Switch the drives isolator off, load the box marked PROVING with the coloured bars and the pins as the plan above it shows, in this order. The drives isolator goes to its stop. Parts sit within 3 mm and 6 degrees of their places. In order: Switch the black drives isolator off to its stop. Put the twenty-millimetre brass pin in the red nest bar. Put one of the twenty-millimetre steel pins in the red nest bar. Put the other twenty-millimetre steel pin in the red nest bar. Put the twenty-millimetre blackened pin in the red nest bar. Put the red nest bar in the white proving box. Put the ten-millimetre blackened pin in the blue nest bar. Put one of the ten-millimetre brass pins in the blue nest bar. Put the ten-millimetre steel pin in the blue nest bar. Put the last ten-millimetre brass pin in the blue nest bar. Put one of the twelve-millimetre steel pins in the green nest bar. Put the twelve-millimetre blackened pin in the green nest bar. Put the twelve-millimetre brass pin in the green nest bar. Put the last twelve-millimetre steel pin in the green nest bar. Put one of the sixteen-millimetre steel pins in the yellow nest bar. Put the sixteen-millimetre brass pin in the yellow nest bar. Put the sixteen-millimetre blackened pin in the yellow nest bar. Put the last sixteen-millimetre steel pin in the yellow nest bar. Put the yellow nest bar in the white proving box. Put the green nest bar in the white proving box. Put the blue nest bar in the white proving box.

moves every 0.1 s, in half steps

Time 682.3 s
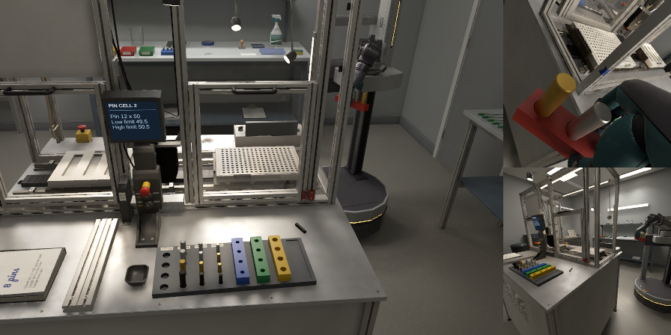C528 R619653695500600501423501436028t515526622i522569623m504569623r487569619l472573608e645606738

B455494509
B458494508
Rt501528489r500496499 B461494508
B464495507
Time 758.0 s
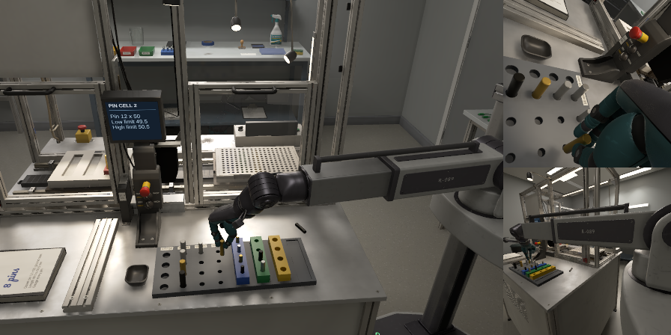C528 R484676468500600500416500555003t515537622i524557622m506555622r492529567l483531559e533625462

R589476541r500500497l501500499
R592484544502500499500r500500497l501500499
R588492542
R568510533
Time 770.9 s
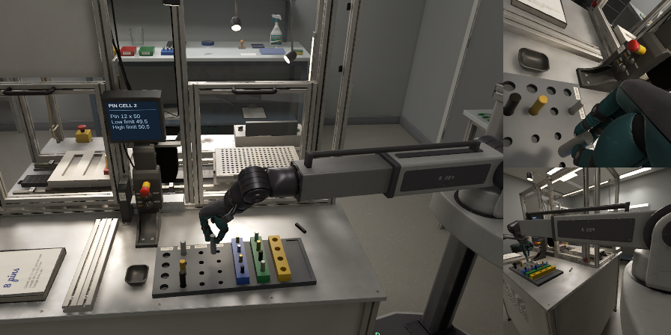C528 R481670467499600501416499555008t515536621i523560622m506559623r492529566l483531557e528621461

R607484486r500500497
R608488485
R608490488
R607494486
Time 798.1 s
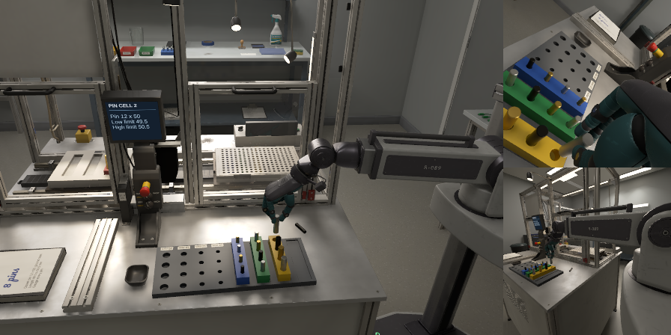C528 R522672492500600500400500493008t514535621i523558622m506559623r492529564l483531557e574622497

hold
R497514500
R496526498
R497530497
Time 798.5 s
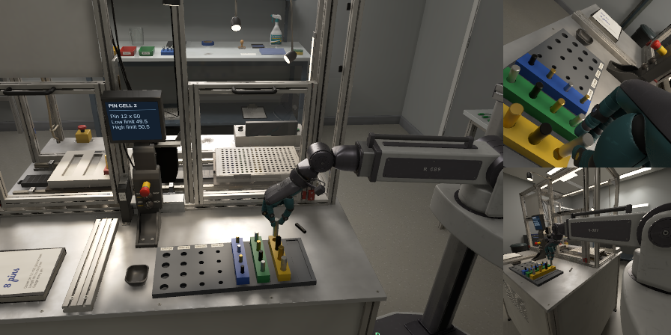C528 R522675492500600500400500493008t514535621i523558622m506559623r492529564l483531557e574624497

R499526498
R498524501
R498520501
R498522501
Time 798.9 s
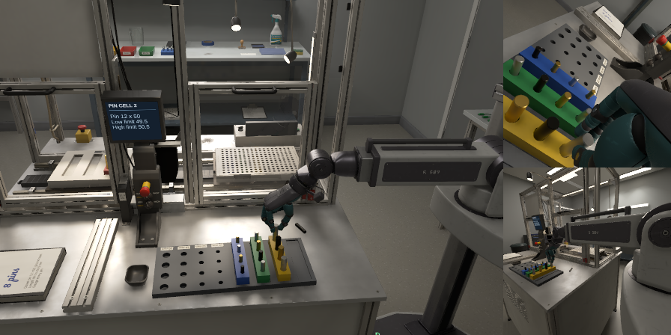C528 R522680492500600500400500493008t514535621i523558622m506559623r492529564l483531557e574628497

R500524500
R497516500
R497504500
hold
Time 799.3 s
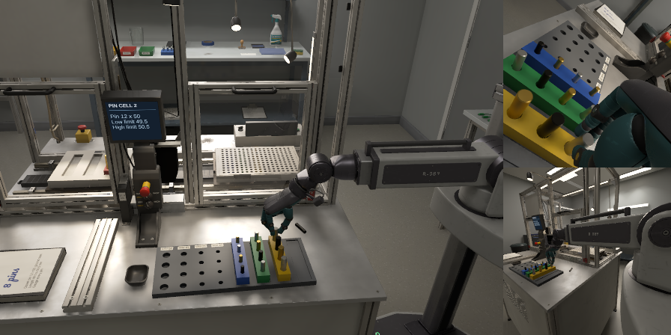C528 R522683492500600500400500493008t514535621i523558622m506559623r492529564l483531557e574631497

hold
Rt500507497i500497499m500496498
R497500500t500502499i500499500m500499499r500500499
Rt500499500i499500500m500501500r500499500
Ri500501500r499500500
Rt500499500i500501500m500501500r500500499
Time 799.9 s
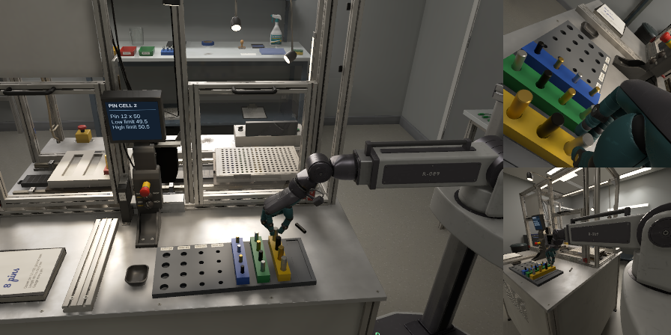C528 R522683492500600500400500493011t514534622i523559622m506560623r492528565l483531557e574631497

R500494500i500501500m500501500
R499472498t500497500i500503501m500503500r500500499
R500452490500498500500t500499500i500502500m500502500r500500501
R505452458499496498500t500496500i500505500m500505500r500500503l500500502
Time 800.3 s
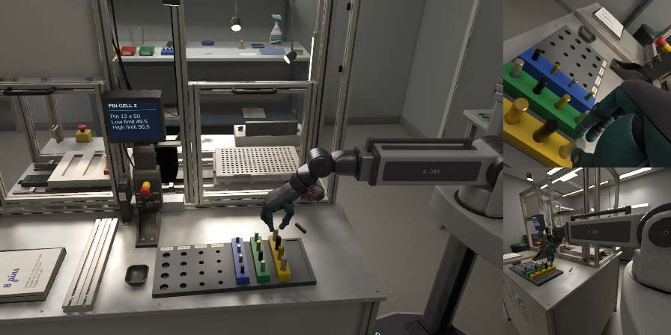C528 R522679491500600500400500493015t514532622i523562623m506562623r492528565l483531557e574626496

R510464426496494498500t500493500i500508500m500507500r500500505l500499506
R510492426t501490500i500510500m500510500r499502508l499500506
R507514445497496500500t501491500i500509500m500509500l500500506
R502514470r499501503l500501507
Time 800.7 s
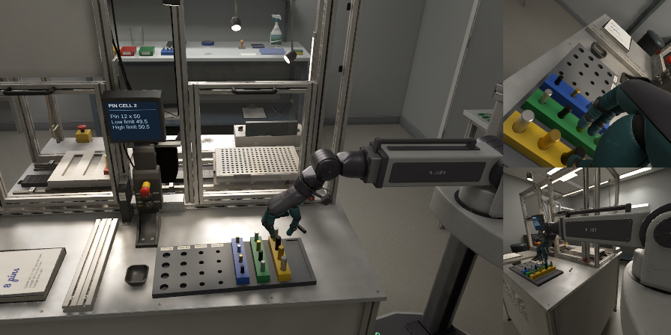C528 R524673478501600499401501489032t515524622i523571623m506572623r492529572l482531563e576624486

Rm500502500r500501505l500502507
Rr500501503
R498502501r500501502l500501502
Rl500500502
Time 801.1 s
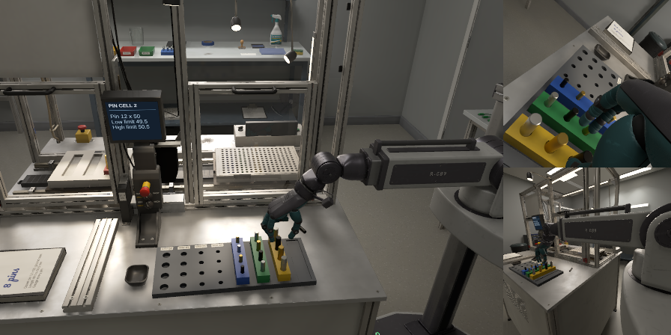C528 R524675475501600498401500488040t515520622i523575623m506575623r492531577l482532569e576624486

Rt500497501i500505500m500502500r500500501
R498500501t500488502i500514500m500509501r499504515l500501506
Rt500478501i499522498m499520501r496523536l497512523
Rt500477500i498522496m498525500r495555540l491539534
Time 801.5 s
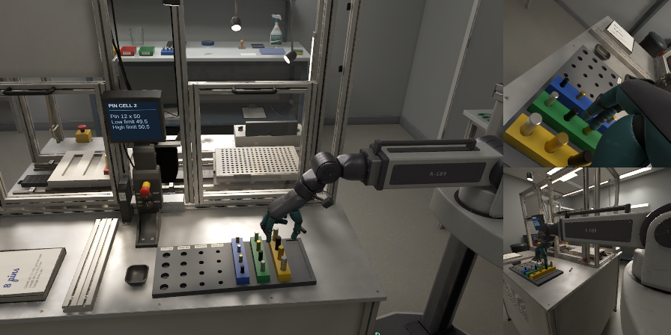C528 R524675475501600498401500488055t515512623i523585623m506581624r491533588l482533574e576624486

Rt500482499i498515497m498520499r496568523l489560523
Rt500490499r500549505l493555503
Rl498530494
Rr501507498l501512494
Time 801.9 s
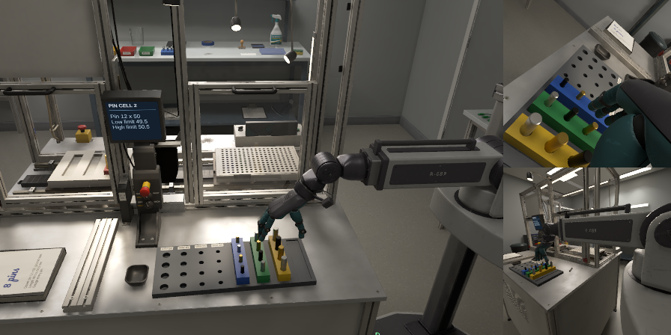C528 R524675475501600498401500488093t515490623i521604619m504605623r487603620l471597601e576624486

Rt500501500i500499501m500499500r500500499l501498501
R497504500t500505500i500495502m500495500r500495500l500494503
R497508500t500509500i500493503m500492500r500491500
R499508498t500510500i500491503m500490500r500490500l500494502
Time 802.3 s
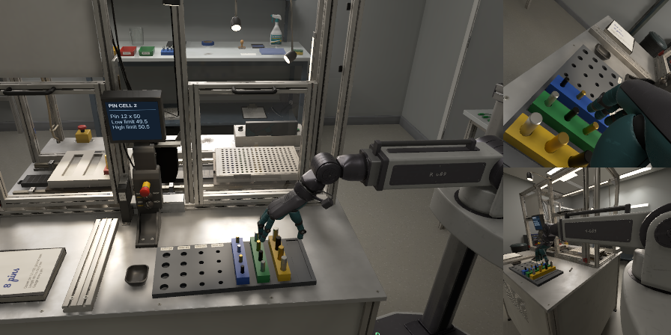C528 R524675475501600498401500488092t515493623i521600620m504602623r487601620l472595602e576625486

R499508498t500510499i500490502m500489499r500490500l500494502
R498510501t500510500i500490502m500489500r500490500l500492503
R498510501t500510500i500490501m500489500r500489500l500496502
R497508500t500509500i500489500m500489500r500489500l501496501
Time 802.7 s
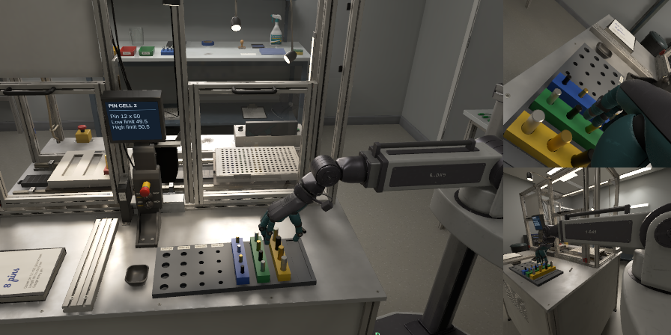C528 R524677475501600498401500488067t515506622i521588623m504588623r488587620l472587605e576626486

R497508500t500507500i500489500m500489500r500490500l501494501
R498508501t500506500i500497500m500495500r500495500l500492502
R498508501t500506500i500497500m500496500r500497500
R499508498t500499500i500497500
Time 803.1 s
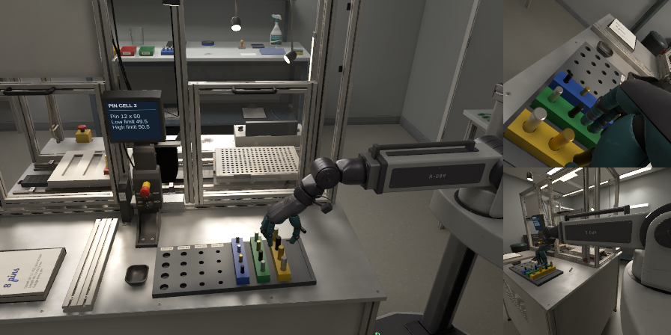C528 R524679475501600498401500488045t515517622i521578623m504577623r488577620l472579607e576628486

R499510498t501513497i500488499m500493499
R498510501t500499500i500499500m500499500
R498510501t500501500m500501500
R498510501
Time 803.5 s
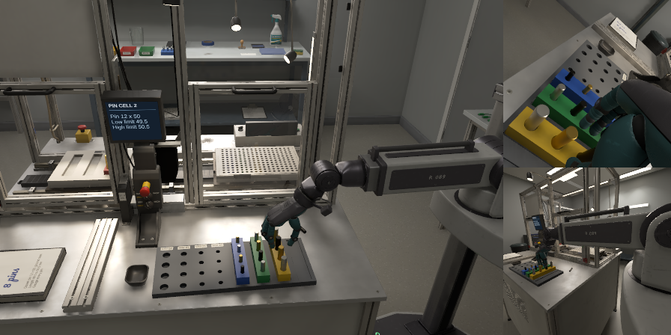C528 R524681475501600498401500488039t515520622i521573623m504574623r488576620l472578607e576629486

R497512500
R497512500
R500514500
R500516500
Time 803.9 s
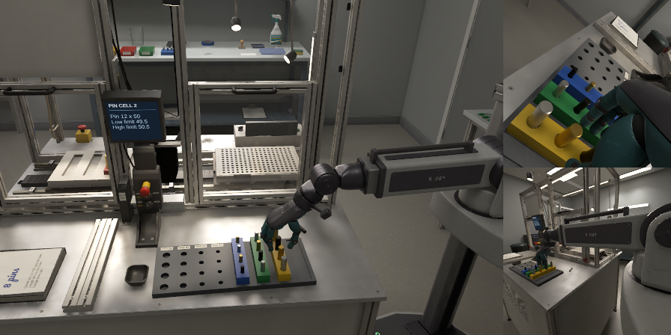C528 R524684475501600498401500488040t515520622i521575623m504575623r488576620l472578607e576631486

R498518501
R497520500
R497520500
R498520501
